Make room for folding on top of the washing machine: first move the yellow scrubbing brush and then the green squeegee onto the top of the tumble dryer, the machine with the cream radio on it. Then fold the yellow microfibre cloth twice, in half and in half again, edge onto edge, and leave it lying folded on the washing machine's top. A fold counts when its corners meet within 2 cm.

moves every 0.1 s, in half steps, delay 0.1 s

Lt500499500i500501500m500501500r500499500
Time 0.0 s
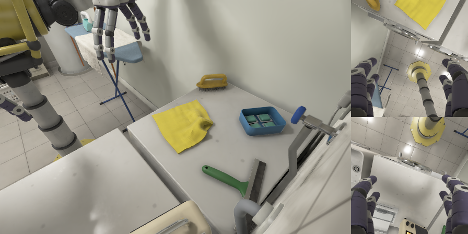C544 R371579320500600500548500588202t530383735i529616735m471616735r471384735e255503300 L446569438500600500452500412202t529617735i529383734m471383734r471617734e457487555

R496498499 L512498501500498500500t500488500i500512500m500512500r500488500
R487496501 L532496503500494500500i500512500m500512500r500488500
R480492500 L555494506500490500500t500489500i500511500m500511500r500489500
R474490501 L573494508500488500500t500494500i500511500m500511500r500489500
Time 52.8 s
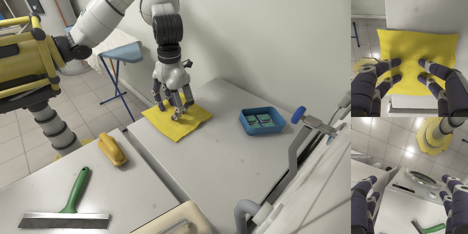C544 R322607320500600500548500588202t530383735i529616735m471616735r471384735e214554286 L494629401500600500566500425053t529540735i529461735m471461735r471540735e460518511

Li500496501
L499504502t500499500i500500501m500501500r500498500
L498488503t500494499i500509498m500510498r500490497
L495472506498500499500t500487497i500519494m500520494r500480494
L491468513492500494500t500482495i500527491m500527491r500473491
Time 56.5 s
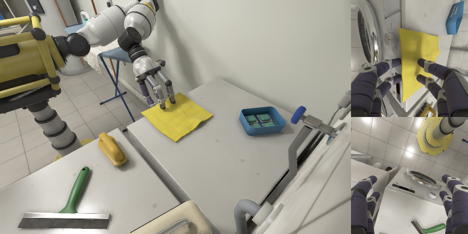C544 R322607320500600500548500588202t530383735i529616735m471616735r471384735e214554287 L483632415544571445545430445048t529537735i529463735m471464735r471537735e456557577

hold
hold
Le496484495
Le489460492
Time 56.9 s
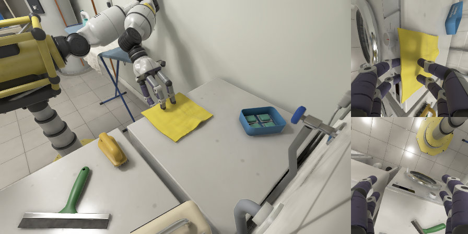C544 R322607320500600500548500588202t530383735i529616735m471616735r471384735e213554286 L483632414545571445545429446048t529537735i529463735m471464735r471537735e456558577

Le481438489
Le478432486
L500500500500500500500e478434486
Le476434485
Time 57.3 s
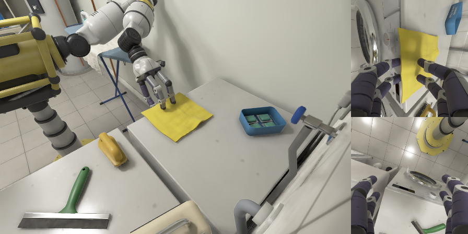C544 R322607320500600500548500588202t530383735i529616735m471616735r471384735e214554286 L484632414545571445545429446048t529537735i529463735m471464735r471537735e453547575

Le475434484
Le473436483
Le471436479
Le470438476
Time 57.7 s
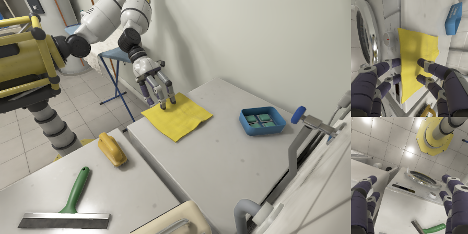C544 R322607320500600500548500588202t530383735i529616735m471616735r471384735e214554286 L484632414546570446545429446048t529537735i529463735m471463735r471537735e448533571

L498498499e475448480
Le487472488
hold
hold
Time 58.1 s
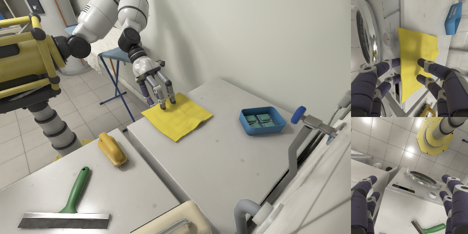C544 R322607320500600500548500588202t530383735i529616735m471616735r471384735e214554287 L483632414545571446545429446048t529537735i529463735m471463735r471537735e444523567

hold
L499500502t500498500i500501500m500501500r500499500
L498500503t500494500i500505500m500505500r500495500
L496498505
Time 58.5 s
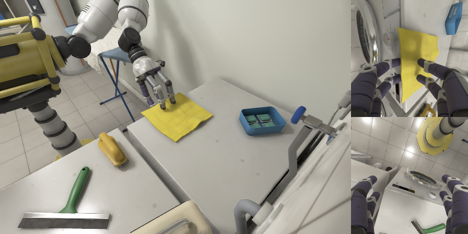C544 R322607320500600500548500588202t530383735i529616735m471616735r471384735e213554286 L483632414545571445545429446047t529536735i529464735m471464735r471537734e443523567

L495496506t500494500i500505500m500505500r500495500
Lt500494500i500505500m500505500r500495500
L496500505t500494500i500505500m500505500r500495500
L496500505t500494500i500505500m500505500r500495500
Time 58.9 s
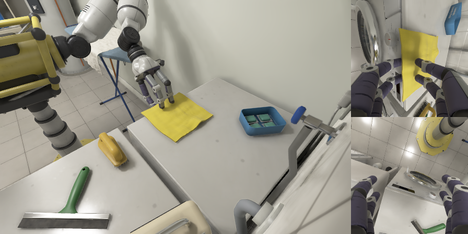C544 R322607320500600500548500588202t530383735i529616735m471616735r471384735e213554286 L482632415545570445545429446032t529528735i529470735m471470735r471530734e442522568

L496498505t500494500i500505500m500505500r500495500
L498498503t500494500i500505500m500505500r500495500
L498498503t500494500i500505500m500505500r500495500
L498498503t500494500i500505500m500505500r500495500
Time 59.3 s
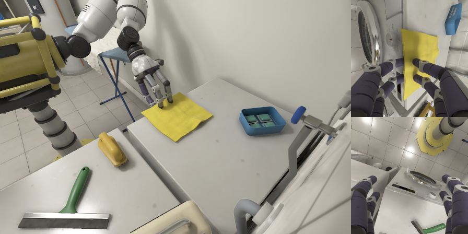C544 R322607320500600500548500588202t530383735i529616735m471616735r471384735e213554286 L482632416545571445545429446019t529520735i529476735m471476735r471524734e441522569

L495498504t500494500i500505500m500505500r500495500
Lt500494500i500505500m500505500r500495500
L498498503t500494500i500505500m500505500r500495500
L498498503t500494500i500505500m500505500r500495500
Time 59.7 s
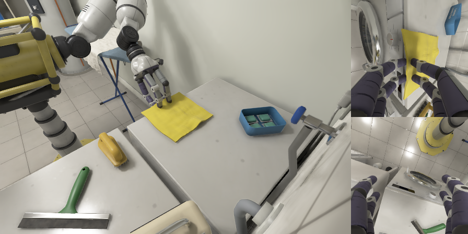C544 R322607320500600500548500588202t530383735i529616735m471616735r471384735e213554286 L481631417545571445545429446006t529513735i529481735m471482735r471519735e440522570

Lt500494500i500505500m500505500r500495500
Lt500494499i500506500m500505500r500495500
Lt500497499i500507499m500505500r500495500
Li500503498m500506499r500494499
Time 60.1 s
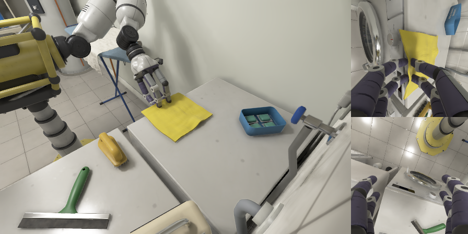C544 R322607320500600500548500588202t530383735i529616735m471616735r471384735e213554286 L481631418545571445545429446002t529510736i529483736m471486735r471514735e440521570

Lm500507499r500493499
L500502500t500495498i500504498m500503499r500497499
Lt500488495i500517494m500515494r500485494
Lt500480490i500530487m500527486r500473486
Lt500473486i500538481m500536480r500464480
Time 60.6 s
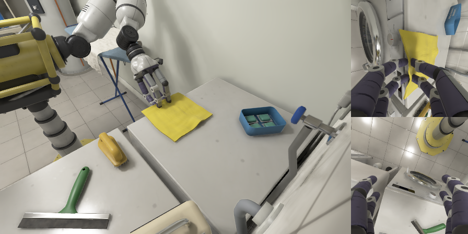C544 R322607320500600500548500588202t530383735i529616735m471616735r471384735e213554286 L481631418545570445545429446001t529510736i529483736m471487736r471513736e440521570

hold
Lr500465482
hold
L501498498502500501500
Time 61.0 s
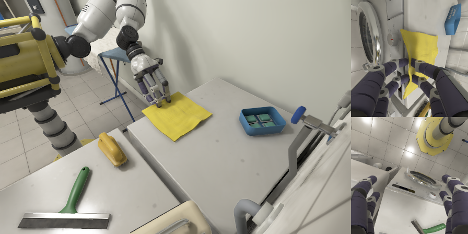C544 R322607320500600500548500588202t530383735i529616735m471616735r471384735e213554286 L481631418545570445545429446000t529509735i529484735m471488735r471512735e440521570

L506488495505500504500e483460475
L512474487509500509500e475438460
L520460480513500512500t500475487i500536482m500534482r500467482e486452458
L526450472517500515500t500478489i500532485m500530485r500471485e503474458
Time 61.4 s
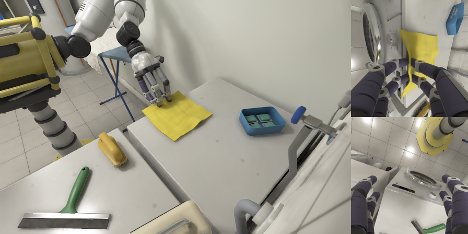C544 R322607320500600500548500588202t530383735i529616735m471616735r471384735e214554286 L482627416542575449548434442000t529509735i529484735m471488735r471512735e437514566

L529452467520500517500t500477489i500533485m500531485r500470485e514480446
L534450460520500517500t500476488i500534484m500532484r500469484
L538454454521500518500i500535483m500533483r500468483
L541462451521500518500t500475487i500536482m500534482r500467482
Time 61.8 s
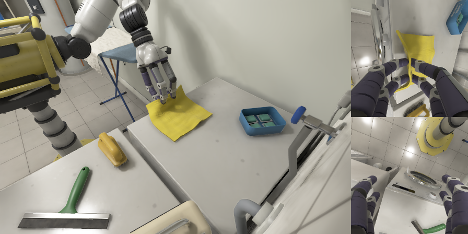C544 R322607320500600500548500588202t530383735i529616735m471616735r471384735e214554287 L488617409532587462556450433000t529509735i529484735m471487735r471512735e440509554

L542470449521500518500i500537482m500535482r500466482
L543478447520498517500
L545490448518498516500
L545500448518500516500
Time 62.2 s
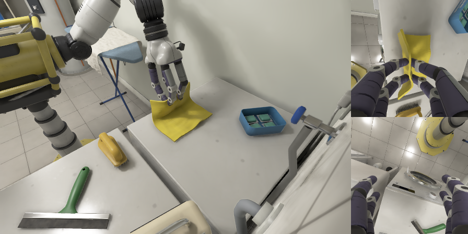C544 R322607320500600500548500588202t530383735i529616735m471616735r471384735e214554287 L496612399518596478562471427000t529509735i529484735m471488735r471512735e448507532

L545508448519500514500
L544514450519500514500
L541520451518498513500
L536524457515498511500e521532399
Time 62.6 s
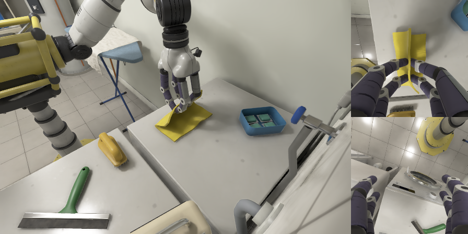C544 R322607320500600500548500588202t530383735i529616735m471616735r471384735e214554287 L505614389504600493564492424000t529509735i529484735m471488735r471512735e454510504

L527528466511500505500e527542433
L522530476e528542471
L517530483e527540493
L515532486e529540501
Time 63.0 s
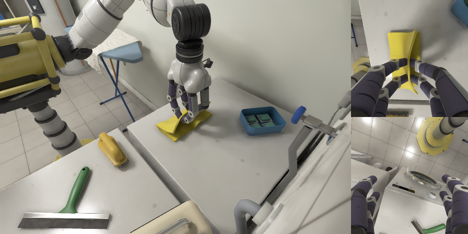C544 R322607320500600500548500588202t530383735i529616735m471616735r471384735e214554287 L510620382499600501565501424000t529509735i529485735m471488735r471512735e460519487

L513532489e528540506
L507520493498500499500e521530505
L504508498
hold
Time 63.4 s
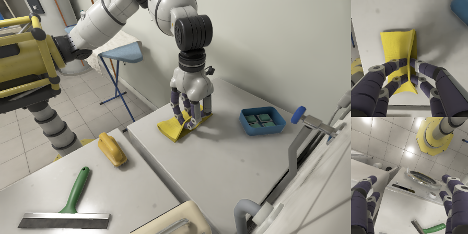C544 R322607320500600500548500588202t530383735i529616735m471616735r471384735e213554286 L512625380500600500565500424000t529509735i529484735m471488735r471512735e465527487

L500500500
hold
hold
L496498505500502500500
L494496508500504500500
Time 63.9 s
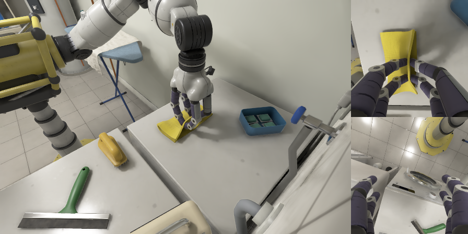C544 R322607320500600500548500588202t530383735i529616735m471616735r471384735e213554286 L512625380500600500565500424000t529509735i529484735m471488735r471512735e466527487

L495496506500504500500
hold
hold
L500502500
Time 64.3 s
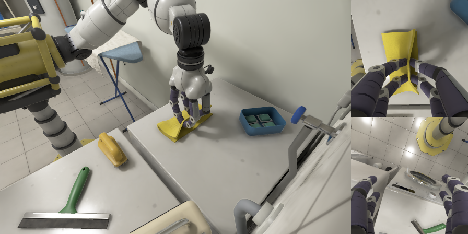C544 R322607320500600500548500588202t530383735i529616735m471616735r471384735e213554286 L512625381500600500563500422000t529509735i529485735m471488735r471512735e466527489

hold
Lt500476488i500535483m500533483r500468483
Lt500490493i500520490m500518490r500483490
Lt500515498i500493497m500490497r500510497
Lt500530499i500476499m500473500r500527500
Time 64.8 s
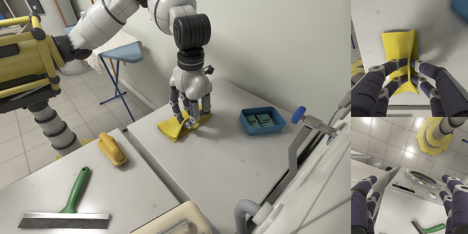C544 R322607320500600500548500588202t530383735i529616735m471616735r471384735e213554286 L512625381500600500563500422000t529511735i529485735m471487734r471513734e466527489

Lt500531500i500471500m500470501r500530501
Lt500520501i500478502
Li500492501m500491501r500509501
Lt500500501m500499500r500501500
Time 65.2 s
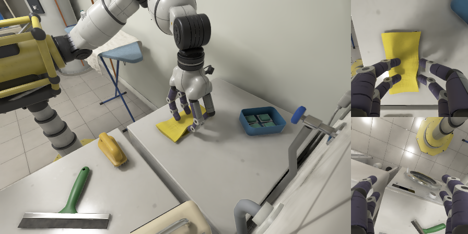C544 R322607320500600500548500588202t530383735i529616735m471616735r471384735e213554286 L512625381500600500563500422057t529542734i529459734m471459734r471542734e466527489

Lt500499500
L502498497
L506494492r500499500
L507492490
L508492489
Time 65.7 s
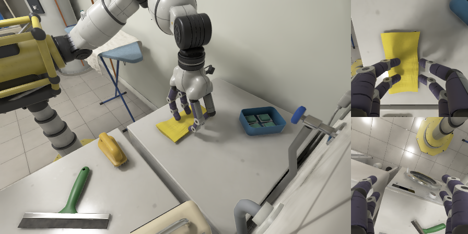C544 R322607320500600500548500588202t530383735i529616735m471616735r471384735e213554286 L512624380500600500563500422057t529541734i529459735m471459734r471541734e465527488

L509492487
L508488489
L506472495
L502462501500504500500
